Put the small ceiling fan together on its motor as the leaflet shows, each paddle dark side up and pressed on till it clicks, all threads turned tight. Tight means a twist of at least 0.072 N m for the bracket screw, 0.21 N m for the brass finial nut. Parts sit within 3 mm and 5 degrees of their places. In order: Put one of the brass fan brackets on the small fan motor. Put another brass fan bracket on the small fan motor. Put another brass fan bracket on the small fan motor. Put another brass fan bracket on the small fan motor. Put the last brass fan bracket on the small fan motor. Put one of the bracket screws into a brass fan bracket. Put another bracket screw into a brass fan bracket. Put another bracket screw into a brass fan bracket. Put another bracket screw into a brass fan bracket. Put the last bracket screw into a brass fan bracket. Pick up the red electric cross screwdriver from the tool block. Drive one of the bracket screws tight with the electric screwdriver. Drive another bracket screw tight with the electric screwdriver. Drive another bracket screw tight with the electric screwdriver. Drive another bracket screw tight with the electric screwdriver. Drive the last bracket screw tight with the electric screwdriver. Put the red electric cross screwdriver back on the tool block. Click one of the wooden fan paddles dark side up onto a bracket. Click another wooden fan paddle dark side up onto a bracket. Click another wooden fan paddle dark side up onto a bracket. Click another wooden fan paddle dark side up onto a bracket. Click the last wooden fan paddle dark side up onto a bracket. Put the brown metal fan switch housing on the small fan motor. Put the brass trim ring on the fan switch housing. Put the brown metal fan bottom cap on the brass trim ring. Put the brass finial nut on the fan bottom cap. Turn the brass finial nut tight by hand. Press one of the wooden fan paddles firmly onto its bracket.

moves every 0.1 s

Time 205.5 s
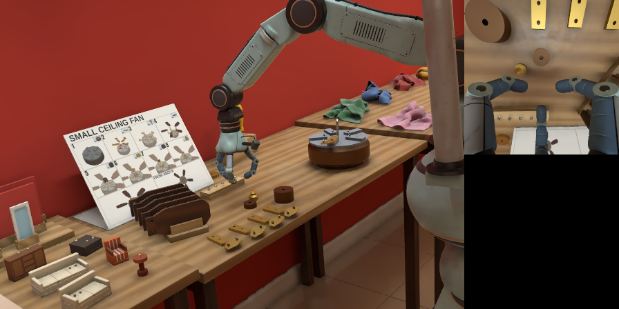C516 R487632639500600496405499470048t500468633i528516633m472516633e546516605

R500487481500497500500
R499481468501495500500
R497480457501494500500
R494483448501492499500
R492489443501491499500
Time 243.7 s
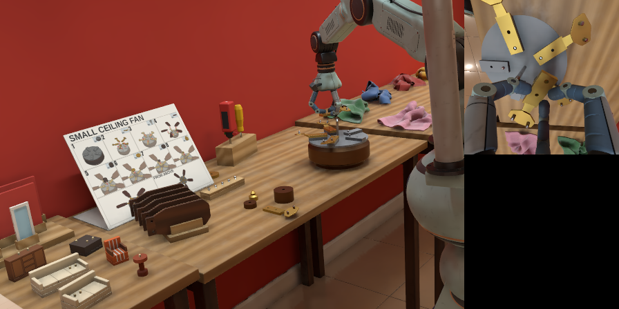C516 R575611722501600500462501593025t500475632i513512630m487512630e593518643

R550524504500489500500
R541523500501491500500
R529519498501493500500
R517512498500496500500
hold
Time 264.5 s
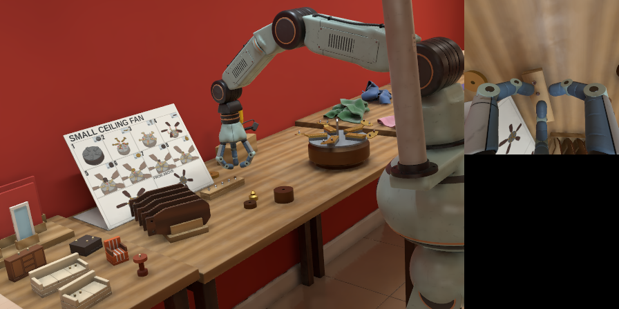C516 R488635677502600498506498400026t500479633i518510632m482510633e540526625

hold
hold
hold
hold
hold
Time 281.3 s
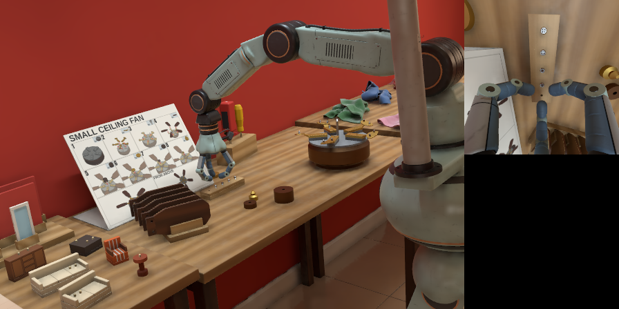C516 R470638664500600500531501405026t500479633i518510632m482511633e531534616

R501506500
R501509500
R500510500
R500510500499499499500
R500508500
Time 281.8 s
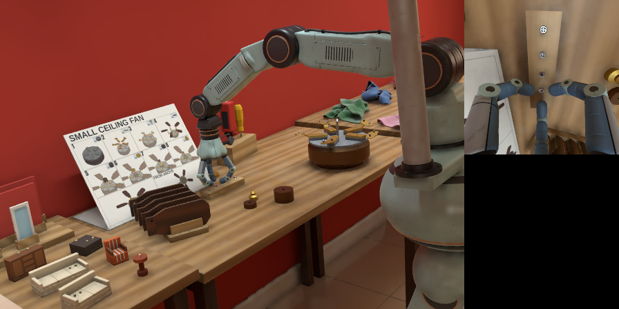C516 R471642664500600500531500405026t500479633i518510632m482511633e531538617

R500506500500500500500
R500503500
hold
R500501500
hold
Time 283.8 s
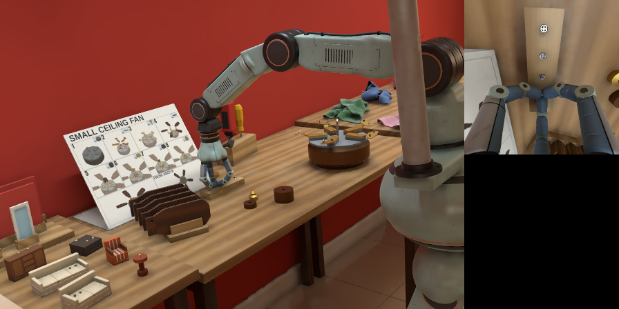C516 R471644664500600500531500405003t500491633i509505633m492505634e531539617

Ri493496495m508495494
hold
Rt500506496i492495494m509494493
Rt500505497i493496495m507495495
Rt500502499i498499498m503498498
Rt500499500i501501500m499501500
Rt500496500i503502500m497502500
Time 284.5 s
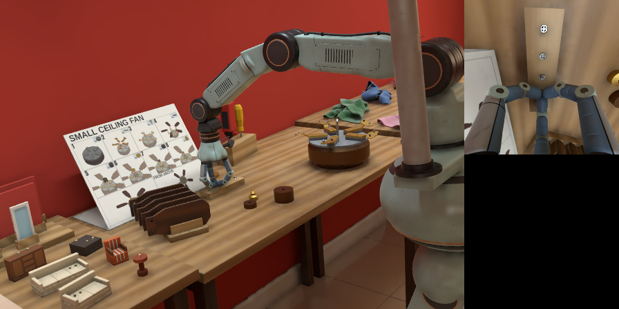C516 R471644664500600500531500405004t500491633i509505633m492505633e531539617

Rt500494500i505503500m495503500
Rt500491500i507504500m491505499
Ri505503500m493503499
hold
Rt500499500m499500500
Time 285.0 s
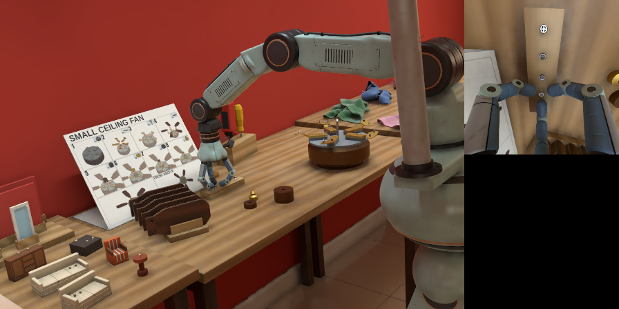C516 R471644664500600500531500405022t500481633i516509633m484510632e531539617

hold
hold
hold
R500501500
hold
R500501500
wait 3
Rt500505500i496497500m504498500
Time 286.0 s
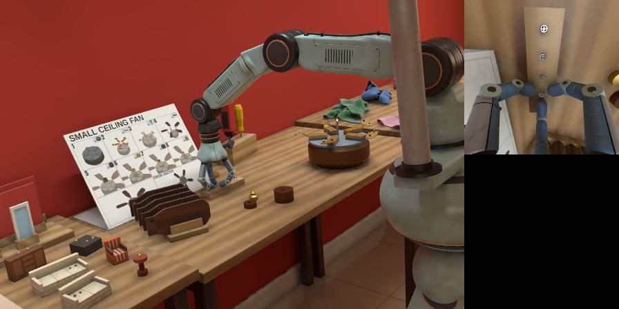C516 R471644664500600500531500405022t500481633i516510633m484509633e531540617

hold
Rt500505500i495497500m504497500
Rt500504500i495497500m504497500
Rt500504500i495498500m504497500
Rt500504500i495497500m505498500
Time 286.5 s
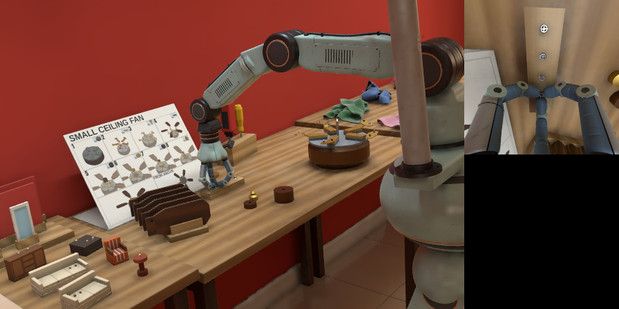C516 R471644664500600500531500405007t500488633i510506633m489506633e531540617

Rt500505500i495497500m505498500
Rt500501499i498499499m501499499
Rt500502497i496498495m504497496
Rt500502497i495497495m505497495
hold
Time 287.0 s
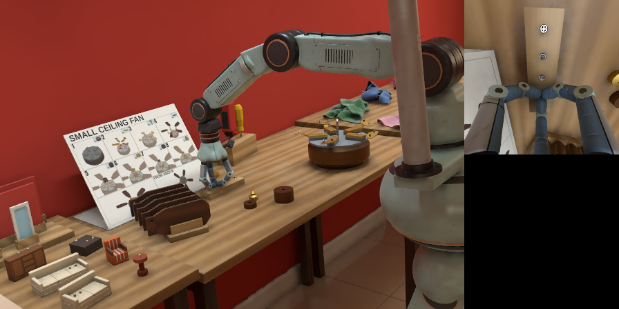C516 R471644664500600500531500405004t500490632i508504632m491505633e531540617

Rt500503498
Rt500504498m506497496
Ri494497496m507497495
hold
R500499500t500505497i493496495m508496494
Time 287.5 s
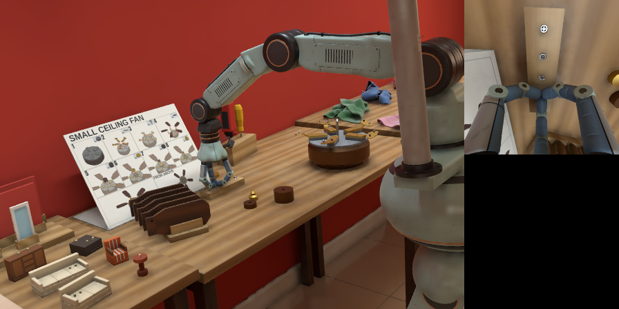C516 R471644664500600500531500405003t500490632i508504632m491505633e531540617

R500496500
R500490500
R500485500
R503479503500501500500
R508474508500502500500
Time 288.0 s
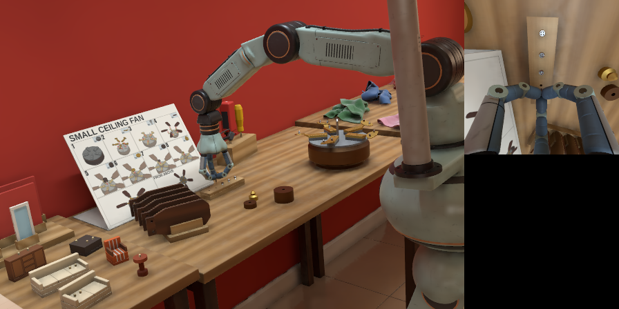C516 R472637665500600500530500405003t500490632i508504632m491505633e531534617

R514468515500504500500
R522464522500505500500
R529463527500507500500
R535463531499508499500
R539466533499509499500
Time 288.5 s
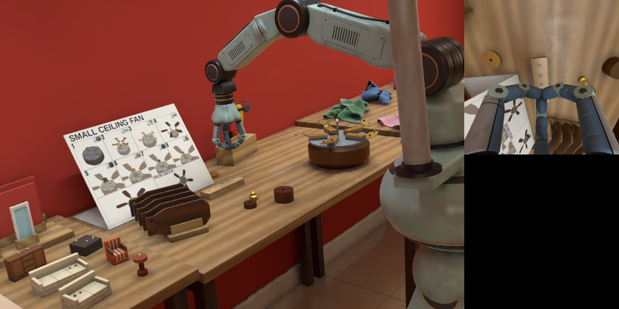C516 R486617679500600500519500402003t500490632i508504632m491505633e541519622

R542471533500509499500i493497495m508495493
R545474533500510500500
R548478532500510500500
R550483530500510499500
R552488529500511499500
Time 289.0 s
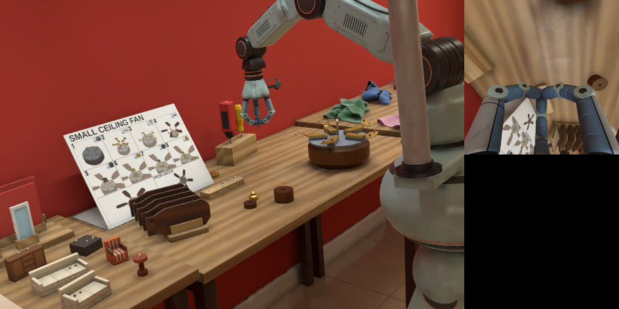C516 R512605696500600500500500400003t500490632i508504632m491505633e555510629

R554494528500511500500
R555500525500511500500
R555507522500511499500
R556512520501511499500
R552518516501510499500
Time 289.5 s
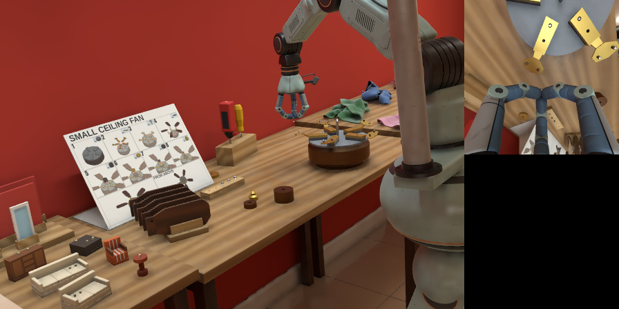C516 R543608709500600500479500402003t500490632i508504632m491505633e570507636

R548522513500509500500
R539523510500507500500
R527520506501505499500
R516513503501503499500
R506505501
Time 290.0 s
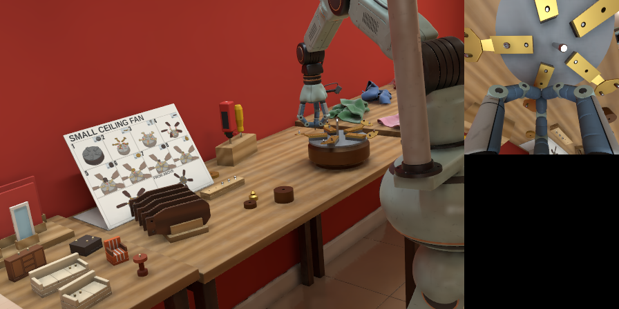C516 R558617713500600500469500405003t500490632i508504632m491505633e578510641

hold
hold
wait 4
R500501500
R500503501
R500505502
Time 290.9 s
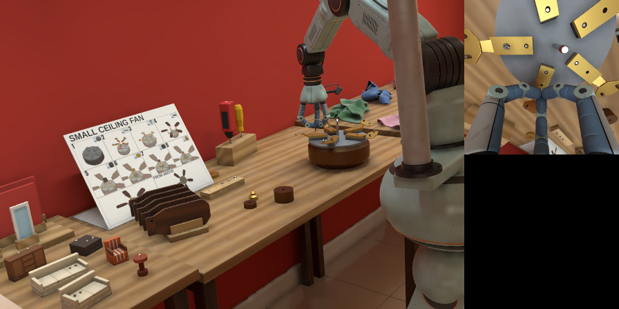C516 R558618713500600500469501405003t500490632i508504632m491505633e578511641

R501505502
R501505502500500501500
R500505502t500505496i493498496m508494492
R500505501
R500504500
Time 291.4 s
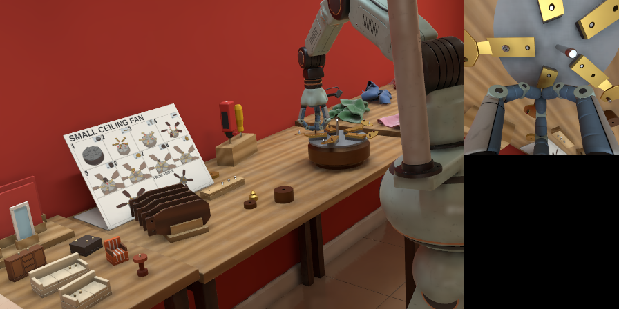C516 R559621714500600500469500405003t500490632i508505632m491504632e578513642

R500504500
R500505500
R500500500
hold
hold
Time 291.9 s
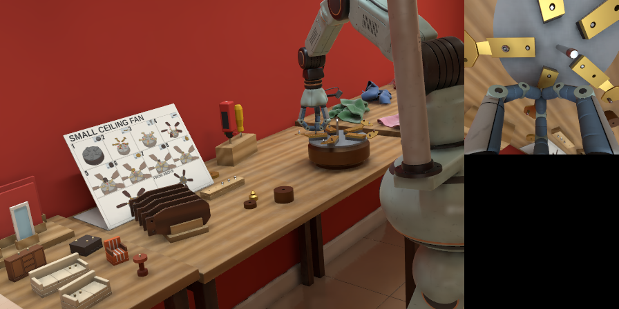C516 R559621714500600500469500405003t500490632i507505632m491504632e578513642

hold
hold
hold
R500498500499500500500
R500496500i494497497m508495494
R500495500
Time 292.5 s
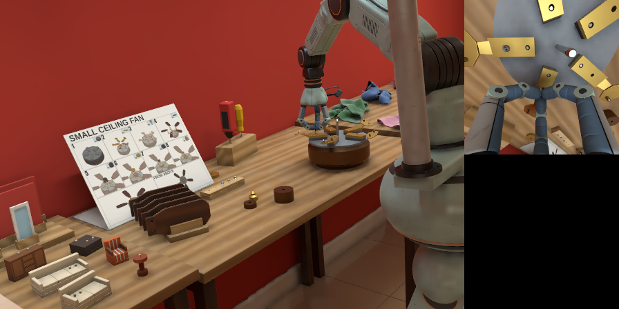C516 R559620714500600500469499405003t500490632i507505633m491504632e578513642

R500494500
R500495500
R500496500i494496495
hold
hold
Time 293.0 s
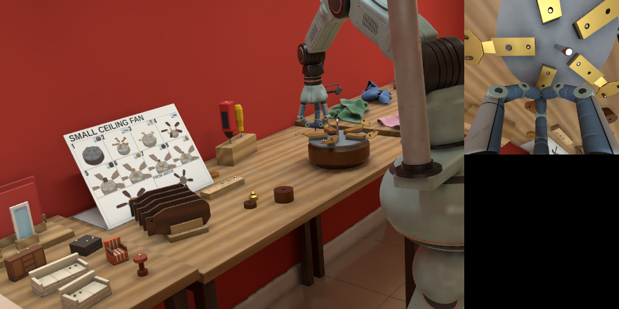C516 R559618714500600499469499405003t500490632i507505633m491504632e578512642

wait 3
R500501499
R500502498
R500503498
R499504498
R499504498501500500500
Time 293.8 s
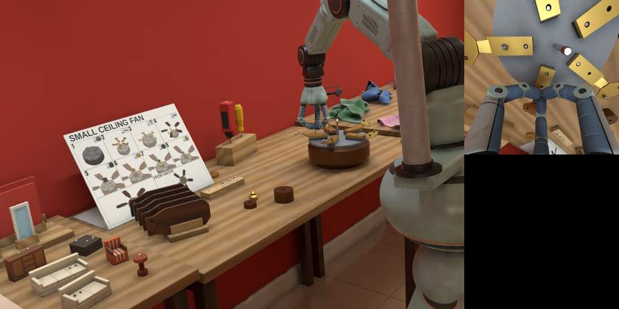C516 R558620713500600500469499405003t500490632i507505633m491504632e578512642

R500503498
R500503498
R500504499
R500505500i494495495m508496495
R500505500
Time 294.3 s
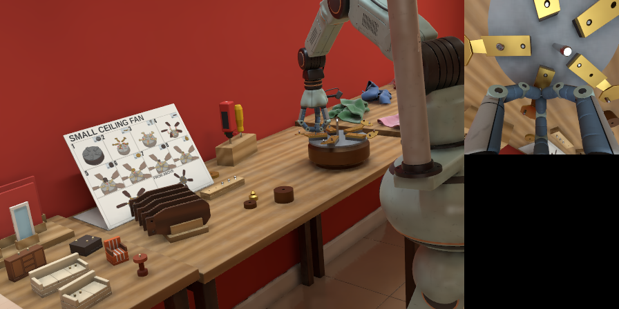C516 R558622713500600500469500405003t500490632i508504633m491504632e578512641

R500504500
R500504500
R500504500
hold
R500500500
hold
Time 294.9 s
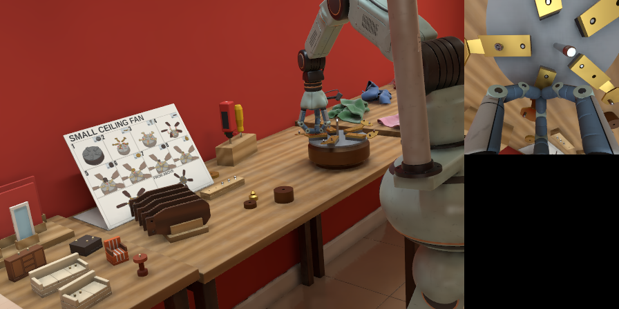C516 R558623713499600501469500405003t500490632i507504632m491504632e578513642

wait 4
R501500499t500504497i496498497m505498496
Rt500501500i499500500m501500500
Rt500498500i502501500m498501500
Rt500496500i504502500m496502500
Rt500491500i509505500m493504500
Rt500493500m494504500
Rt500496500
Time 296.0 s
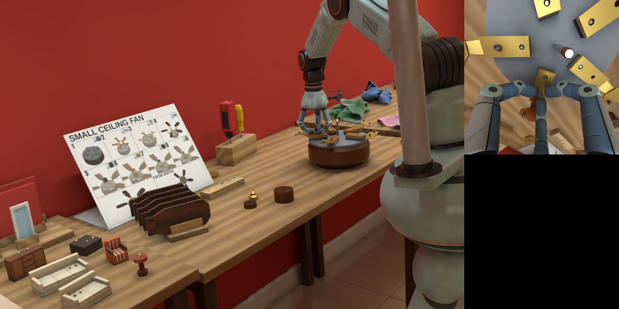C516 R559623713500600500469500405018t500482632i514508632m485507632e578513642

hold
Ri501501500
Rm500501500
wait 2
R499496500t500498500i502501500m498501500
R496491499500499499500
R488487497500498499500
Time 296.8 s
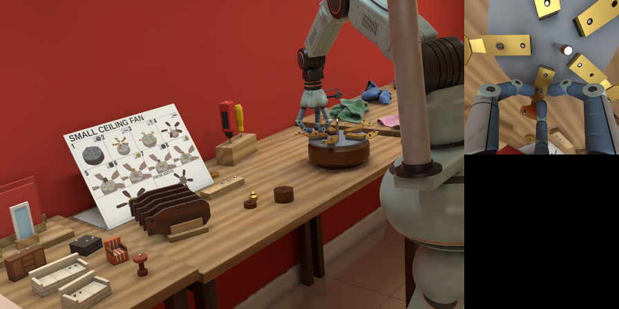C516 R558621713500600500469500405024t500480632i517510632m483510632e577512641

R478485495500496500500
R464487492500494500500
R454491489499492500500
R448496485499491500500
R445500482500491500500
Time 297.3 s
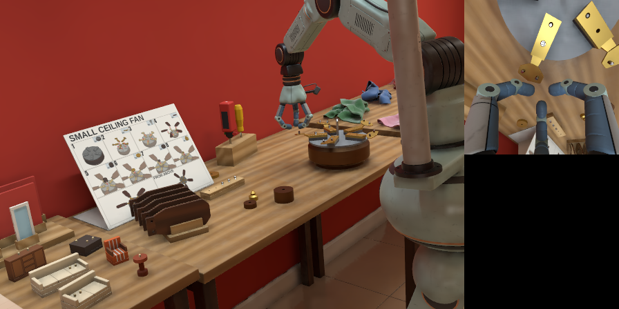C516 R538615707500600500481500402026t500479632i518510632m482510632e568511637

R444504479500490500500
R445507477500490500500
R447510475500491501500
R449513474500491501500
R451515472500491500500
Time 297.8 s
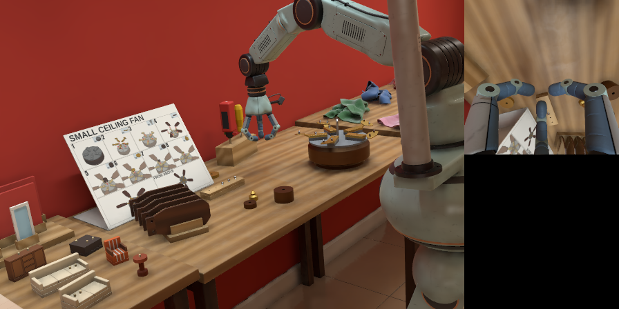C516 R508620694501600500499500400026t500479632i518510632m482510632e552517631

R452518469500491500500
R454520468500491501500
R457522467500492501500
R461523469500492501500
R466523472500493500500
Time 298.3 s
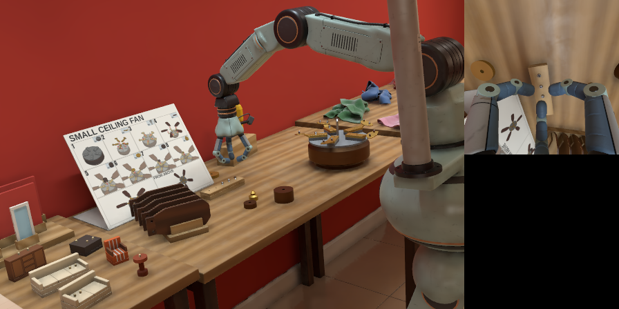C516 R484631677501600500515500401026t500479632i518510632m482510632e539527623

R475519478500495500500
R483514485500497501500
R492507492500498501500
R498503497
hold
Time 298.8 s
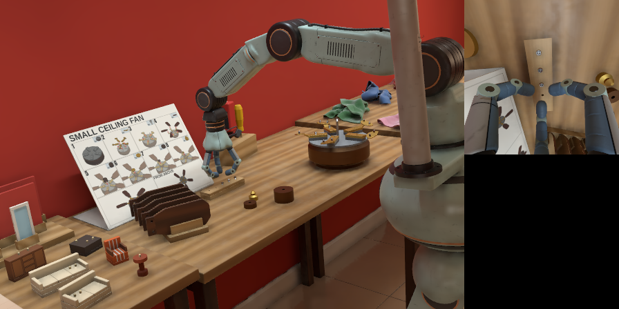C516 R476637669501600500521500402026t500479632i518510632m482510632e534533619

hold
hold
R500503500
R500506500
R500509500
R500510500
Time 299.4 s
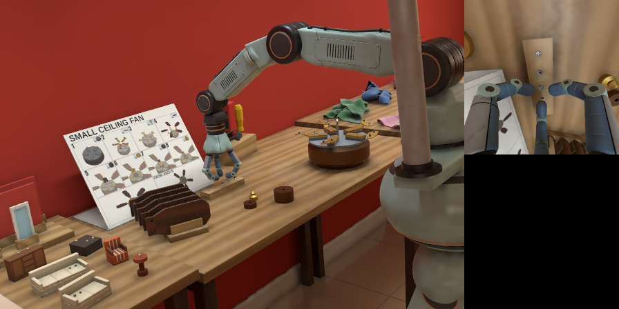C516 R476640669501600500521500402026t500479632i518510632m482510632e534535620

R500510500500501501500
R499509501
R500507501
R500504500
hold
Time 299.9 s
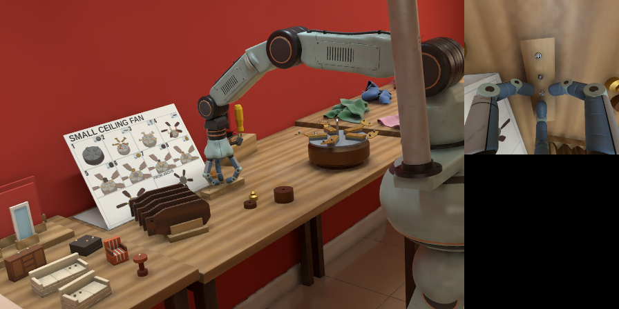C516 R476644669500600500520500402026t500479632i518510632m482510632e533538620

hold
R500500500
hold
Rt500506500i496498500m504498500
hold
Ri496498500m504498500
Rt500504500i496498500m504498500
Rt500503500i496498500m504498500
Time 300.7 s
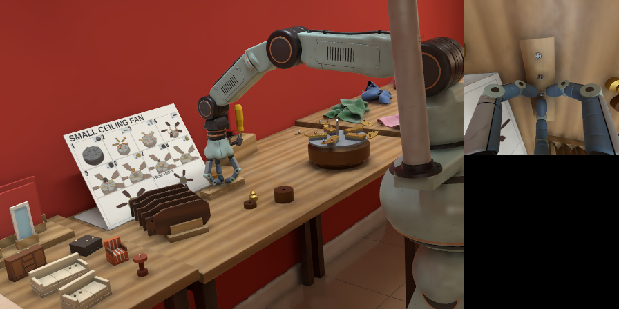C516 R476644669500600500520500402016t500485632i514508633m486508632e533538620

Rt500504500i496498500m504497500
Rt500504500i496497500m504497500
Rt500504500i496497500m504497500
Rt500504500i496497500m504498500
Rt500504500i495498500m505498500
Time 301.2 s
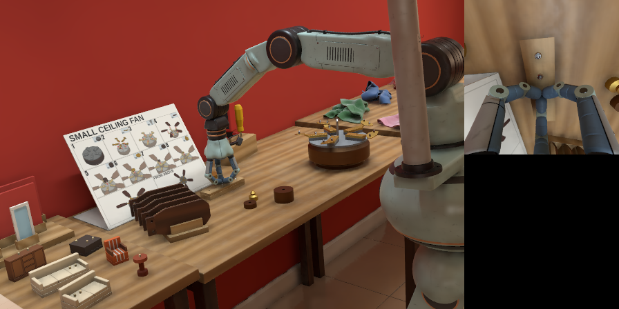C516 R476644669500600500520500402003t500491633i509505633m491505633e533538620

Rt500501499i498499498m502499498
Rt500503497i495497495m505497495
hold
Rt500504497
Ri494497495m506497495
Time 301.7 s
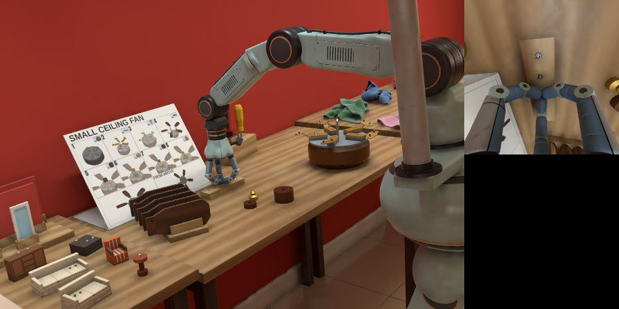C516 R476644669500600500520500402003t500491633i509505633m491505633e533538620

Rt500505497i493496495m507496495
Rt500505496i492496494m508496494
R500500500
R500497500
R500493500
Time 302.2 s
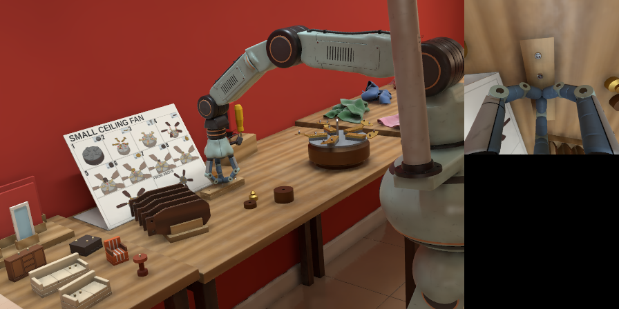C516 R476643669500600500520500402003t500491633i508505633m491505633e533538620

R500488501
R502484502
R509479506500503500500
R517476511500506500500
R528474519499510499500
